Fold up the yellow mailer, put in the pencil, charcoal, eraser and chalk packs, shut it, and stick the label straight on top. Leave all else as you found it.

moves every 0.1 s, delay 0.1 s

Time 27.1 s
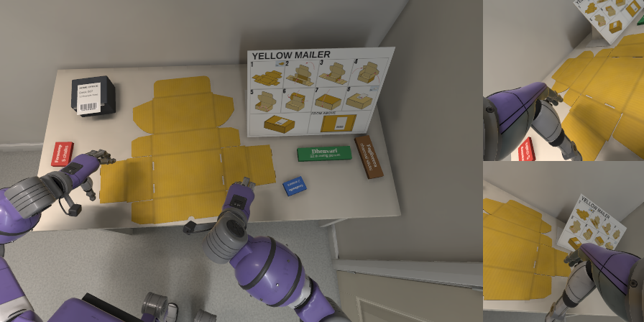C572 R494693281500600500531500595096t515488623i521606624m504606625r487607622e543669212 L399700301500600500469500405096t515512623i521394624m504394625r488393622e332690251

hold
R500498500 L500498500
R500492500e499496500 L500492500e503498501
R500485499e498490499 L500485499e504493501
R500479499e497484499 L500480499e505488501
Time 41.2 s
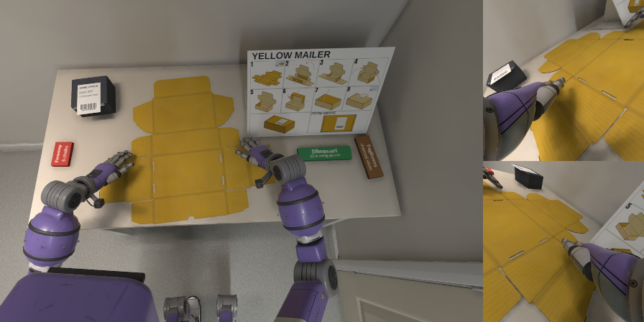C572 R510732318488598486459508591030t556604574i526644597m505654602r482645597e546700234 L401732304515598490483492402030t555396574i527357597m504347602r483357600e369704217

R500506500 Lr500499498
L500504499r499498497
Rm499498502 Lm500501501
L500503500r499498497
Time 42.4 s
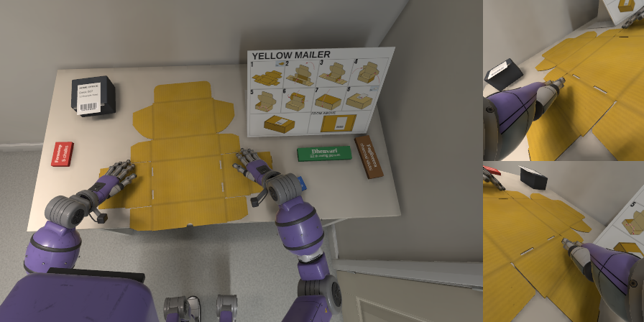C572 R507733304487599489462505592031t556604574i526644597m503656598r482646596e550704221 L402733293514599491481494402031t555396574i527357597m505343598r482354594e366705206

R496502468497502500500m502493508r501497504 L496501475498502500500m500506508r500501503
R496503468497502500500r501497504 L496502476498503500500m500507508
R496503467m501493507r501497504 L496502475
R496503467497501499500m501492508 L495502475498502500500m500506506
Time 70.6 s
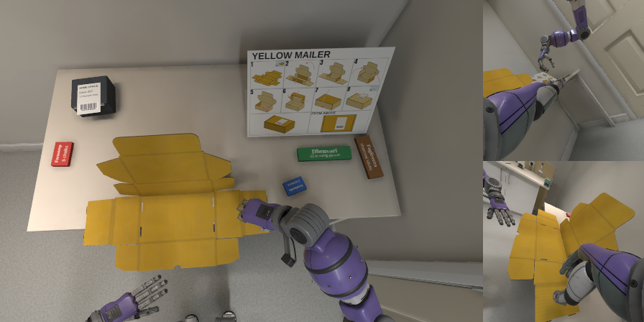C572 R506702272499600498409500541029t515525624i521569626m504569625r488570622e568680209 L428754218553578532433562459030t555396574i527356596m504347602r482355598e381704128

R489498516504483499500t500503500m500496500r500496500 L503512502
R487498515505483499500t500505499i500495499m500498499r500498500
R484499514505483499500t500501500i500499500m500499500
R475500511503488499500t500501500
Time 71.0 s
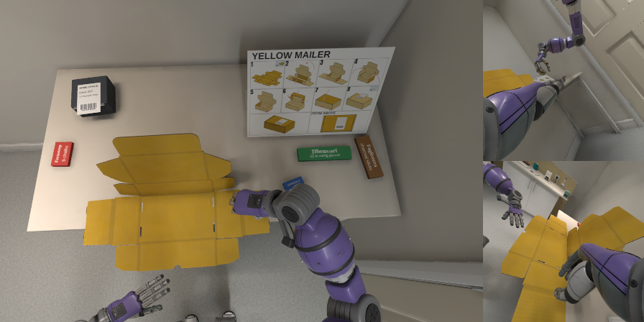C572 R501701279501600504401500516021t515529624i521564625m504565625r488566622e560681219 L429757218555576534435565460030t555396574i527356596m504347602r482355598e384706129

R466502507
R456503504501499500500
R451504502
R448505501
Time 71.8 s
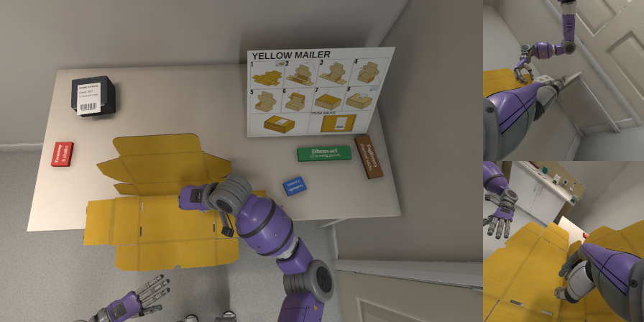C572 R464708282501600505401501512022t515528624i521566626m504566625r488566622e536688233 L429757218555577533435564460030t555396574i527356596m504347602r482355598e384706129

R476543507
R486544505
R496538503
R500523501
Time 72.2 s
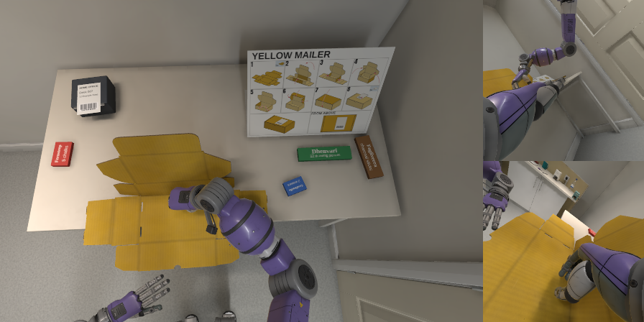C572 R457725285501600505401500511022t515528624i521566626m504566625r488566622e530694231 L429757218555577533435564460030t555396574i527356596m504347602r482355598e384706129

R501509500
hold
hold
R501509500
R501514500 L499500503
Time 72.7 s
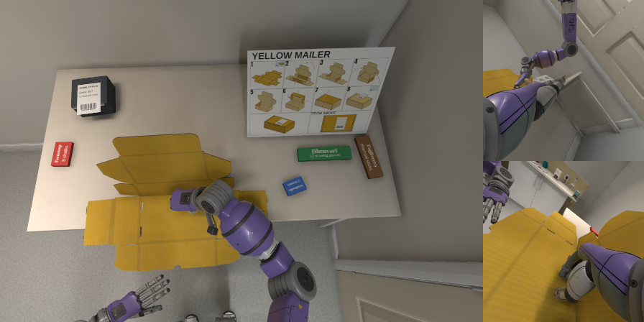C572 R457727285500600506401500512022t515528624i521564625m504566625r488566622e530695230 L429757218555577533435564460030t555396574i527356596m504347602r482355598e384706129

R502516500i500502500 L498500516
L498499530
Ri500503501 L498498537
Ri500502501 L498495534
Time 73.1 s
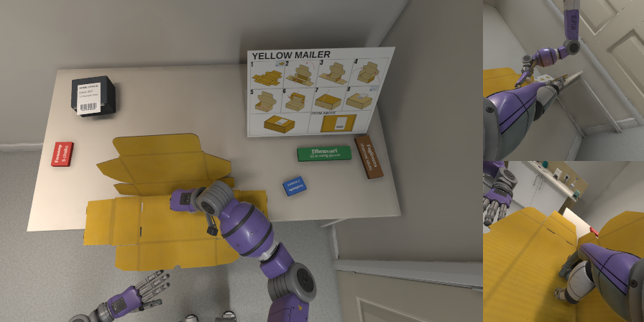C572 R456727285501600506401500512022t515528624i521564625m504566625r488566622e530695230 L428757226555576534435564460030t555396574i527356596m504347602r482355598e382710137

Rt500505499i500499500m500498499 L497484522499500501500
Rt501510498i500496499m500497499 L498473510498500503500
Rt501512497i500495499m500496499 L498467505498499503500m500499499
Rt501513497 L499464507499499502500m500500499
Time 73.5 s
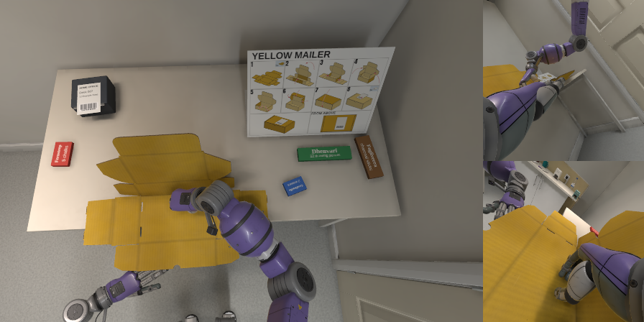C572 R456727285501600506401500512021t515528624i521564625m504564625r488566622e530695230 L427749233553579532433562459030t555396574i527356596m504347603r482357600e377709141

L500466514501498499500m500499498
Rt501508498 L501469521504497496500m500499498r500493493
Rt500501500i500500501m500501500 L501475528506496493500r498489488
Rt500497501i500502501 L499480532506496493500r495486486
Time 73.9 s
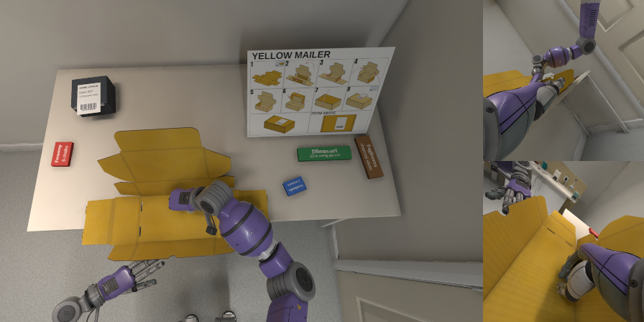C572 R455727285499600507401498512007t516539621i521559623m504562624r488566622e529695230 L427737239553578534435563458029t555396574i527356596m505347602r489365607e374709144

R504513498t500494502i500505502m500502501 L495487534503496496500m500499500r495489488
Rt500493502m500502501 L492494532500496500500r494494492
Rt500492503i500506503m500503501 L491497529497496503500r494498496
Rt500491503 L491501526495496505500m500500499r494500499
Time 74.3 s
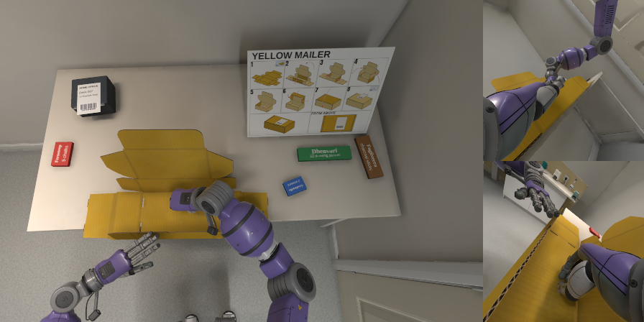C572 R456728285499600507401498512006t515539621i521558622m504562624r488566622e530695230 L426731252554574539439567457030t555396574i527356596m504346601r486352594e374711155

L490503521494497509500m500501500r493500500
Rt500491503 L488506517492499513500r494501500
L488508513491499515500
Rt500491503 L489510510491499516500r498501499
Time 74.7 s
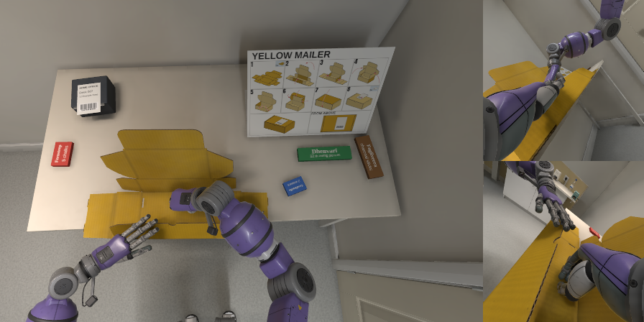C572 R456727285499600507401498512007t515539622i520558623m504564624r488566622e530695230 L421732260541585534431553450031t555396574i527356596m505344599r479352594e367708164

Ri501507502 L492509506490500515500m498501502r502501501
L493508501489500515500m499504505r504502503
L493507497489500515500i500502503m500506508
Rm500501501 L494509496488500515500m500508512r502501501
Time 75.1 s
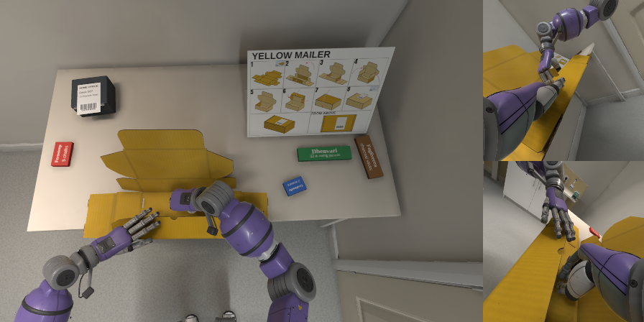C572 R456727285499600507401499512007t515539622i521558623m504564624r488566622e530695230 L417734262522595524423532445036t555396574i528352592m504338590r480353595e362705172

Rt500490503 L496511496490500511500i499506507m500510515r502501502
Li498508510m501512518r503503505
Li498509511m500514520r503504505
Li498509511m500516521r503504505
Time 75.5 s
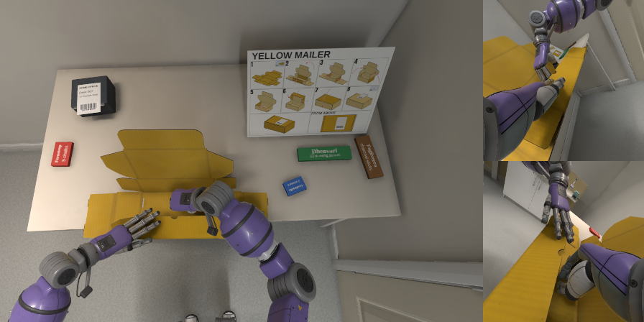C572 R456727285499600507401498512007t516539622i521559623m504564624r488566622e530695230 L416733261515597519421523443037t555396574i528352590m504336587r481352594e361704174

Li498509511m500517522r504503504
Li498510512m501518522r504503504
Li498509510m502519523r504504505
Li497510511m502520524
Li497510511m502522524
Lm502523525
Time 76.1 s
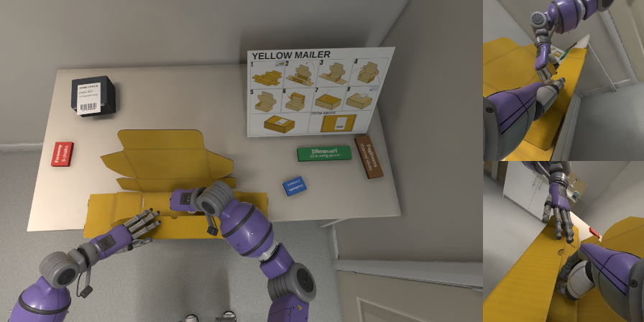C572 R456727285499600507401498512007t516539622i521559623m504564624r488566622e530695230 L416732262516597520421524443034t555396574i528354593m503340593r482355598e361704174

Li496510511m502524525r504503504
Li496510511m503525525
Li496511512m503526526r504502503
Lm503526525r504504504
Li495512512m503526525r504506505
Li495512512
Li495512513m504526525r503501500
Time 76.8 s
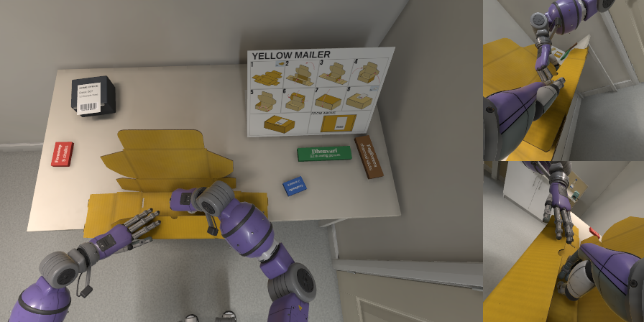C572 R456727285499600507401498512007t516539622i521559623m504564624r488566622e530695230 L416732262516597520422525443032t555396574i528355595m503342596r483359601e361704174

Li494512513r503498499
Li494513513r502498498
Li494511511m505527525r501499499
Lr501499499
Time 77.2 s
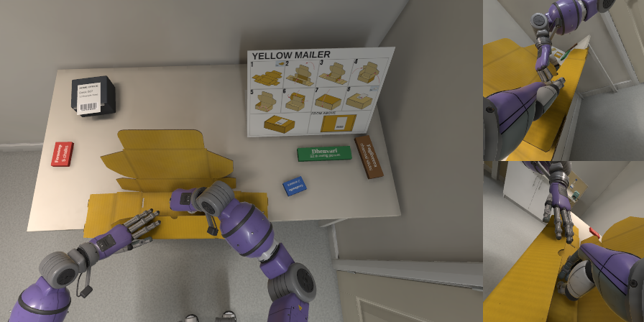C572 R456727285499600507401498512007t516539622i521559623m504564624r488566622e530695230 L416732262516597520422525443032t555396574i528356596m502343596r484356598e361704174

Li494511511m505528525r501500500
Lm506528525
Li494512511r500499500
Lr499499499
Lm507527524r499499499
Li494513511
Lm508527524r499500499
Li493513512
Li493512511
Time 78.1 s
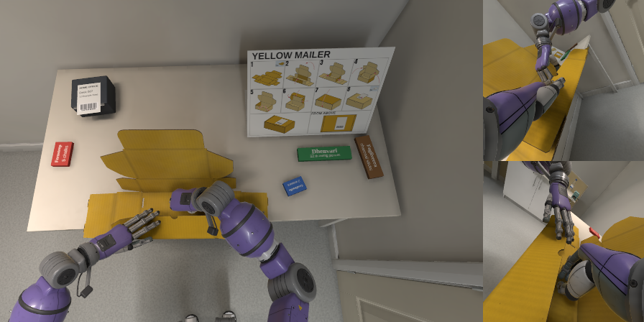C572 R456727285499600507401498512007t516539622i521559623m504564624r488566622e530695230 L416732262516597520422525443031t555396574i527357596m502343597r483356597e361704174

Lm509527524
Li493512512
hold
Lm510527524
Li493513512
hold
hold
Li492513512m511527524
hold
hold
Lm511527524
hold
hold
Lm512527524
hold
Li491513512
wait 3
Lm512528525
hold
Lm513529525
hold
hold
Li490513512m513530525
hold
Lm513530525
hold
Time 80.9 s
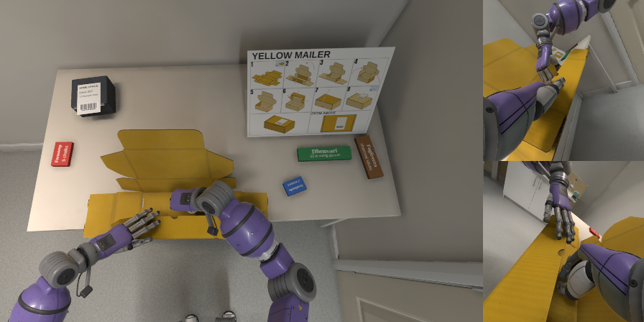C572 R456727285499600507401498512007t516539622i521559623m504564624r488566622e530695230 L416732262517597520422525443031t555396574i527357597m504344598r483356597e361704174

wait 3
Li489513512
hold
Li489513511
L496517495m514530525
L496507493
L496495491i489512511
L496486490m514530523
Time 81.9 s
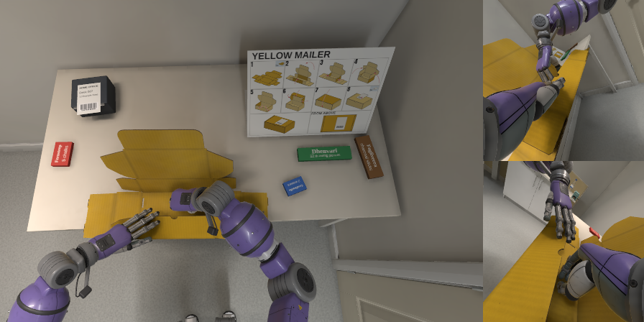C572 R456727285499600507401498511007t516539622i521559623m504564624r488566622e530695230 L416728261515597518422523442027t555396574i525362602m504347603r483356597e360703175

L497481489
L499476482i494503502m511526518
L497474477i495500499m509521514
L486478481i495497497m509517510
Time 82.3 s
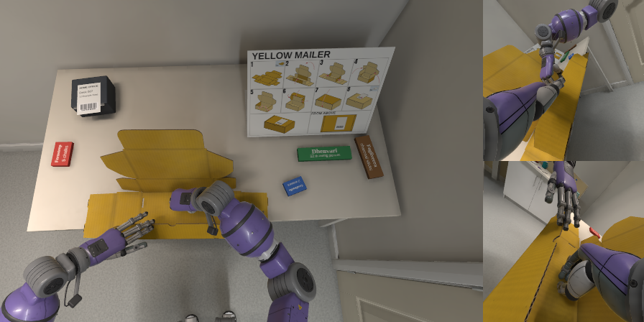C572 R456727285499600507401498511007t516539622i521559623m504564624r488566622e530695230 L415717254512598516421518442015t555396574i523369609m511363616r483356597e355699174

L473485491i496494494m508511505
L463491500i501491492m499487491
L455495506i503494494m494477484
L453497508i503497497m493483488e490487492
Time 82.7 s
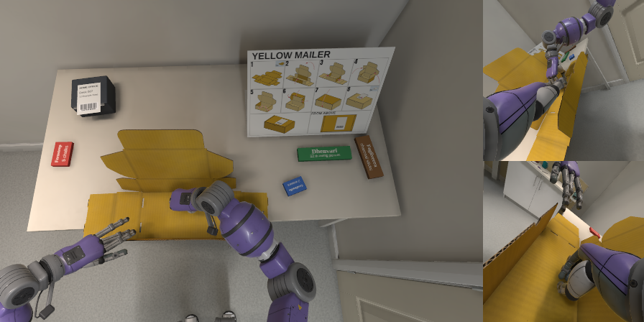C572 R456727285499600507401499511007t516539622i521558623m504564624r488566622e530695230 L400712253511598515420517442022t556396574i524359600m512360614r483356597e348691170

L451498509i502498498m495493494e492490495
L452497509i502498497m495493493e493490498
L456498508i501498498
L472499506
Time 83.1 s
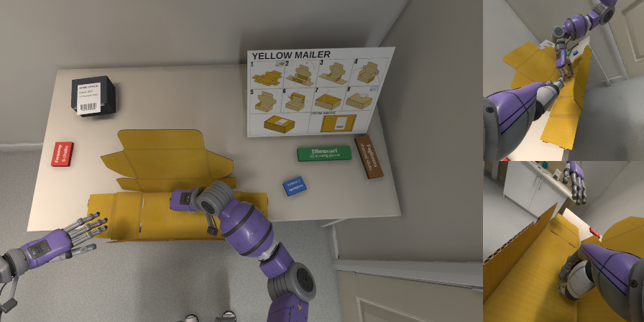C572 R456727285499600507401499511007t516539622i521558623m504564624r488566622e530695230 L380711256511598515420518443029t555396574i527357597m505348604r483356597e345686168

L490500503
L499500501
hold
hold
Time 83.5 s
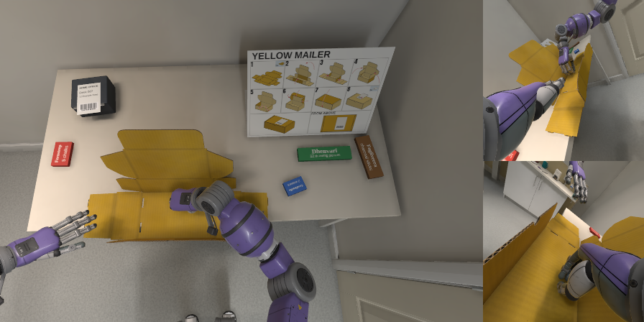C572 R456727285499600507401499511007t516539622i521558623m504564624r488566622e530695230 L377710257511598514420517442030t555396574i527356597m504347602r483356597e345686169

Lt510507504i499505506m500502502r500500501
Lt523531520i497516516m500509509r501505506
Lt515561538i496526521m500529519r503517516
Lt481585545i495532520m500536519r504524518
Lt441586531i497522512m500530512r504528517
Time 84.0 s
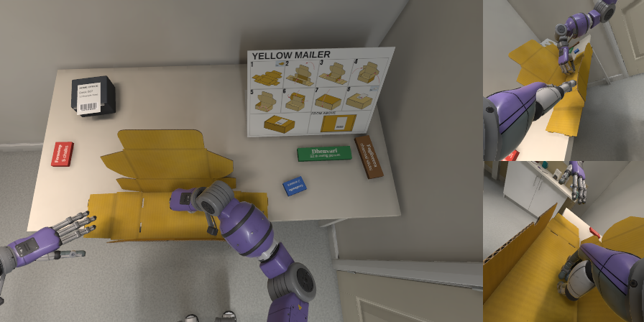C572 R456727285499600507401499511007t516539622i521558623m504564624r488566622e530695230 L377710257511598514420517442051t576437602i523377615m504366618r484366608e345686168

Lt445559512m500516505r502516508
Lt470529500i500504502m500510502r501513505
Lt487511497r500507502
Lt495504499
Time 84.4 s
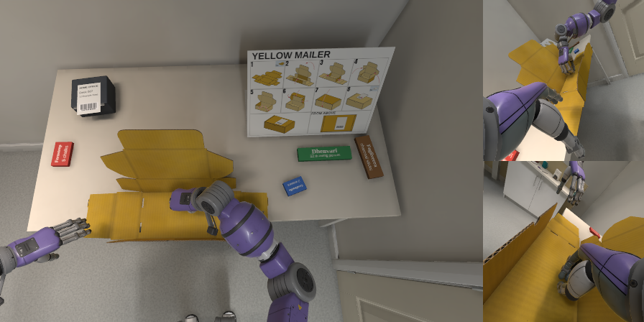C572 R456727285499600507401499511007t516539622i521558623m504564624r488566622e530695230 L377710257511598514420517442096t520509624i521393624m504391626r487390621e345686168

hold
hold
hold
L501501500 B501502498
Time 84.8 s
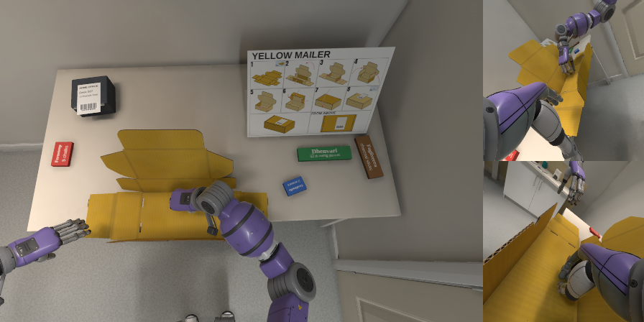C572 R456727285499600507401499511007t516539622i521558623m504564624r488566622e530695230 L377710257511598514420517442096t515512623i521394624m504393626r487393621e345686168

R504513498498499498500 L502501498500499500500 B501505495
R504513498498498498500 L502501495500498500500 B501508491
R504513498499498498500 L502501493499497500500 B502511489
R504513497499498498500 L503501492499497500500 B502513487
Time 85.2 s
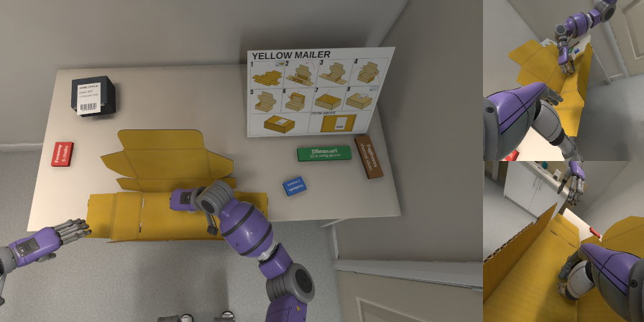C572 R456727285499600506401499512007t516539622i521558623m504564624r488566622e528695229 L378710257510598514420517442096t515512623i521394624m504393626r487393621e342686169

R504513497499497498500 L504501493500497500500 B502514486
R504513497499497499500 L504501493500498500500 B502514486
R504513497498497499500 L503501493500498499500 B502512487
L503501494500498500500 B502510489
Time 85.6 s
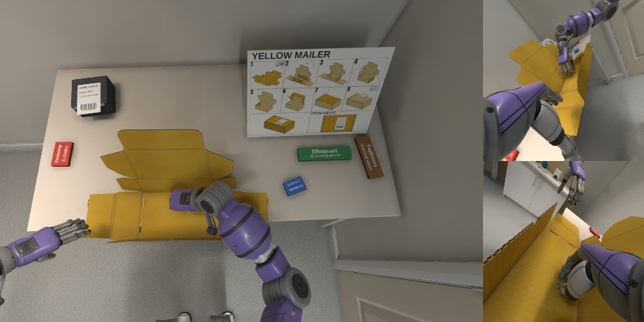C572 R456727285499600506401499512007t516539622i521558623m504564624r488566622e526695227 L377711257511598514420517442096t515512623i521394624m504393626r487393621e337687170

R504513498499498498500 L503500496500498500500 B502508492
L502500498 B501505495
hold
hold
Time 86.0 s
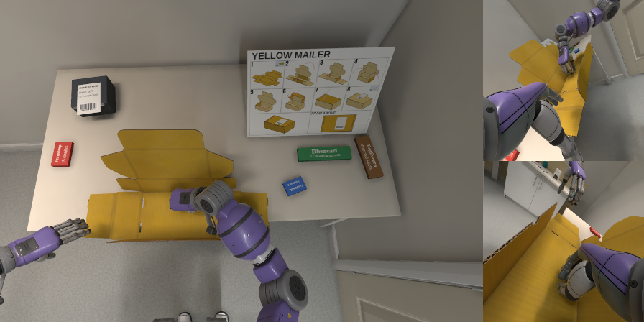C572 R456727285500600506401499512007t516539622i521558623m504564624r488566622e525694226 L377711257511598514420517442096t515512623i521394624m504393626r487393621e336687170

R501504501500500500500
R501508501
R501512501
R502515499
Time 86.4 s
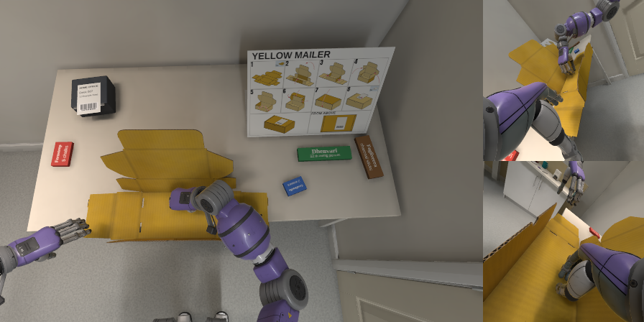C572 R456727285499600507401499511012t517536623i521561624m504565625r488566622e524694226 L378710257511598514420517442096t515512623i521394624m504393626r487393621e336687170

R502516499
hold
hold
L504499508504496496500t500493501i500509501m500506499r500506500
L508498515509492491500t500488501i500515501m500512499r500512500
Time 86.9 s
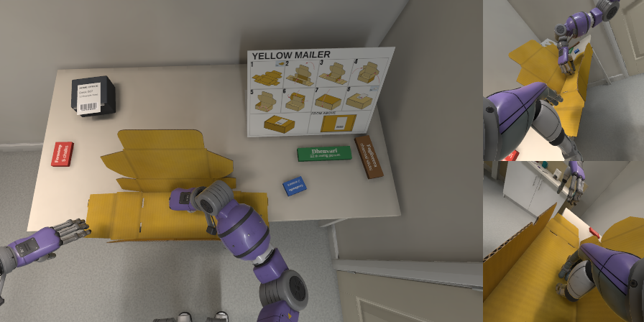C572 R456727285499600507401499512012t517536623i521561624m504564625r488566622e524694226 L378710258513598517422520441096t515511623i521397625m504395625r487394622e337688170

L510498517510491489500t500486501i500514501m500512500r500512500
L510498518511491489500i500512500m500512501r500512500
L511498518511491489500i500512500m500513500r500512500
L511499518511491489500i500511500m500512500r500512500
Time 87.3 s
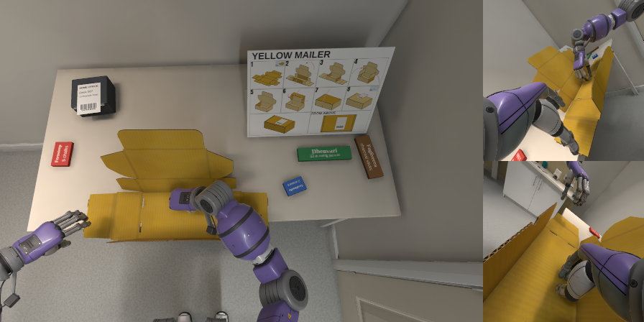C572 R456727285500600507401499512012t517536623i521561624m504564625r488566622e524694226 L383709265525591534435542436067t515496626i521415626m504411626r487411622e345698167

L511499517511491489500t500499498i500512500m500512500r500512500
L511499517511491489500t500493499i500512500m500512500r500512500
L511499518511491489500t500489500i500513500m500512500r500512500
L510500520510491490500t500488500i500506500m500512500r500512500
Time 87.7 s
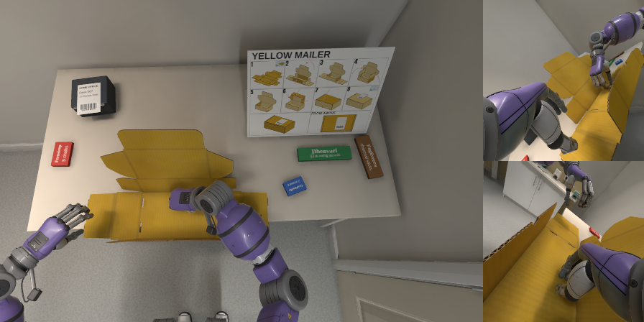C572 R456727285500600507401499512012t517536623i521561624m504564625r488566622e524694226 L388707273533579551452561437047t515490624i521430626m504427625r487426622e355707165

L509503523509493490500t500488500i500504500m500505500r500505500
L508507526508496491500t500489500m500504500r500504500
L505513534505502495500t500489500
L502518542502508498500t500494499i500505499m500504499e506503544
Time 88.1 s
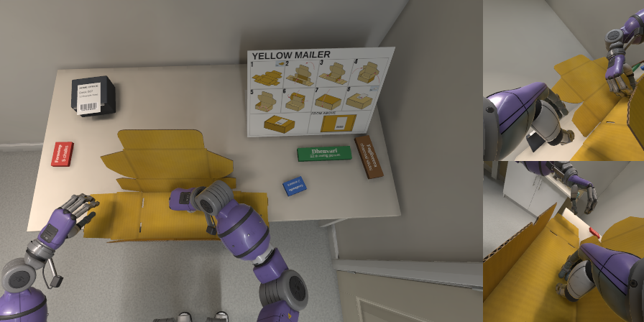C572 R456727285499600507401499512012t517536623i521561624m504564625r488566622e524694226 L392710284539568561463573442027t515476625i521434626m504433625r487433622e364713172

L499522547500511500500t500499500i500501500m500501500e505498554
L499524549500511500500t500497499i500502499m500501499
L498524549500511501500t501486497i499506498m500503499
L498523546499511501500t500499500i500498500m500499500
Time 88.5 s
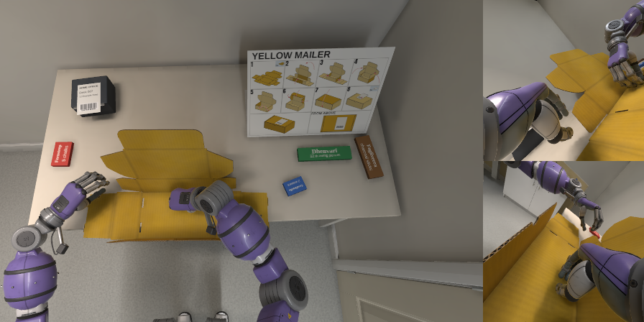C572 R456727285500600507401499512012t517536623i521561624m504564625r488566622e524694226 L392719304549568555454574450018t516470623i521438624m504436624r487434622e367710196

L499515530499507500500t500498500i500500501m500501500
Lt499506502i500495501m500498501
hold
Li500498500
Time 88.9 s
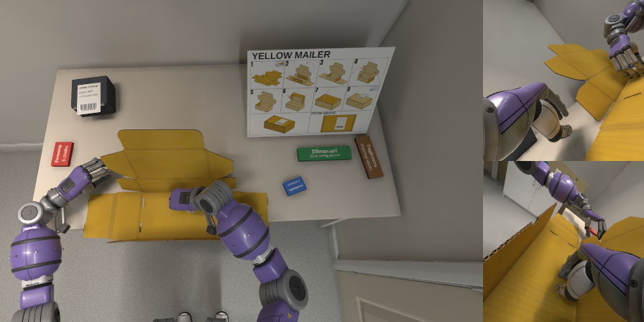C572 R456727285500600507401499512012t517536623i521561624m504564625r488566622e524694226 L392722311553568551451574453021t515471624i521436625m504435625r487434622e369707207

hold
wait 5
L500502502
L500502503
L500502503
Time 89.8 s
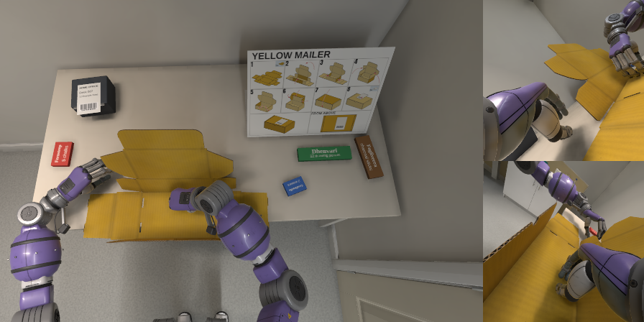C572 R456727285500600507401499512012t517536623i521561624m504564625r488566622e524694226 L392722311553568551451573452022t515472625i521435625m504435625r487434622e369707207

hold
hold
L510507504500508501500
L519512506500515501500
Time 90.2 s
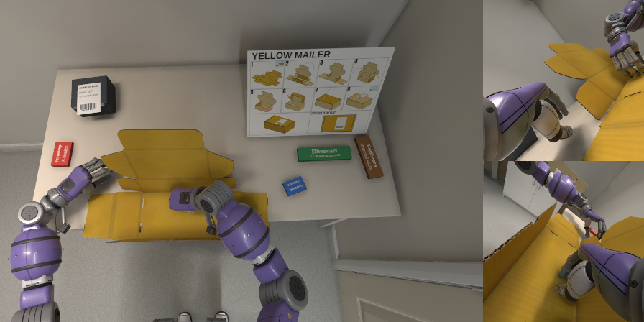C572 R456727285500600507401499512012t517536623i521561624m504564625r488566622e524694226 L393723311553568550451573453022t515472625i521435625m504435625r487434622e369706209

L523514506499518500500
L519511501499517500500
L510505486
L501499471499500500500t500507501
